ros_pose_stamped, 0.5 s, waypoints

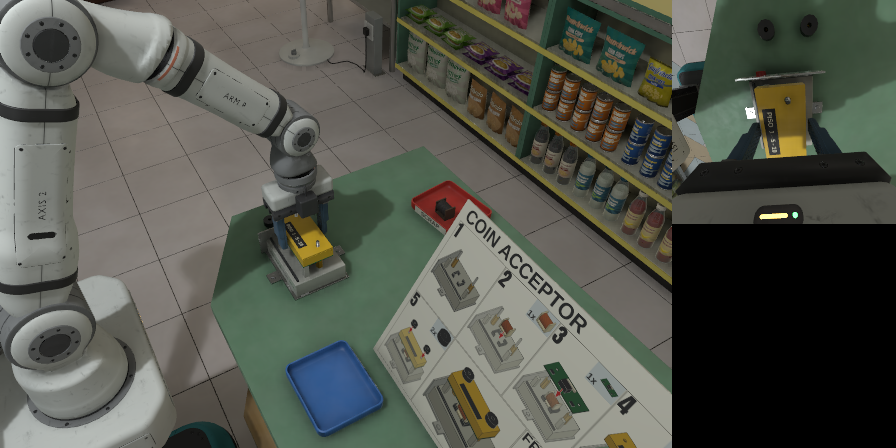R 478 43 83, 0 0 -100, 100 -2 0, 67. Base. Camera 195 -640 807, 33 64 -69, 87 -49 -4
pose: {position: {x: 0.4782, y: 0.0428, z: 0.0833}, orientation: {x: 0.714, y: 0.700, z: 0.000, w: 0.003}}
gripper: {position: 0.0671}
base: {forward: 0.0000, left: 0.0000, turn_left: 0.000}

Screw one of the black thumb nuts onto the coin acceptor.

pose: {position: {x: 0.4880, y: 0.0675, z: 0.1238}, orientation: {x: 0.770, y: 0.638, z: 0.000, w: 0.003}}
gripper: {position: 0.0371}
base: {forward: 0.0001, left: 0.0000, turn_left: 0.000}
